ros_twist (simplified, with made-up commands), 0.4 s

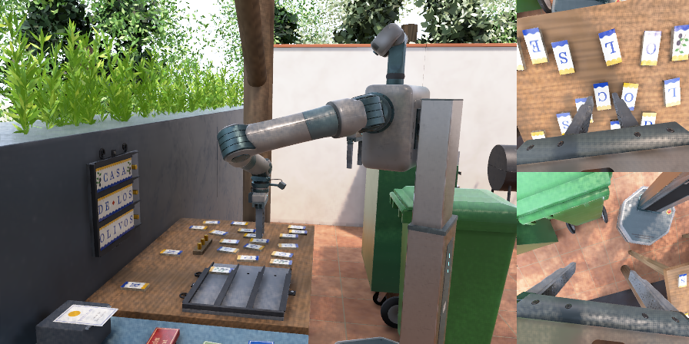R 345 -415 1036, 0 0 -100, 0 100 0, 128. L 459 256 841, 0 0 -100, -44 90 0, 46. Base. Camera -401 1556 1367, 55 -82 -18, -83 -56 1

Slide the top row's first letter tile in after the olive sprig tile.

right_twist: {linear: {x: 0.000, y: 0.000, z: 0.000}, angular: {x: 0.00, y: 0.00, z: 0.00}}
right_gripper: {position: 0.128}
left_twist: {linear: {x: 0.002, y: 0.001, z: -0.047}, angular: {x: 0.00, y: 0.00, z: -0.02}}
left_gripper: {position: 0.046}
cmd_vel: {linear: {x: 0.000, y: 0.000}, angular: {z: 0.000}}
